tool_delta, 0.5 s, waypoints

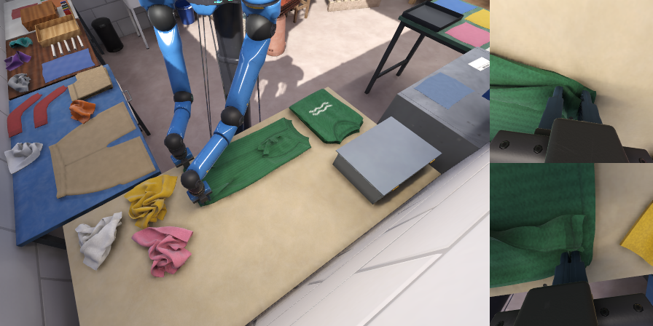R -354 975 578, 0 100 0, -84 0 -54, 3. L -245 974 395, 4 100 3, -84 5 -54, 25. Base. Camera 1792, -5 85 52, 100 6 0

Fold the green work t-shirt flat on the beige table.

R500500502500500500502 L498507494501500500509 B500500500
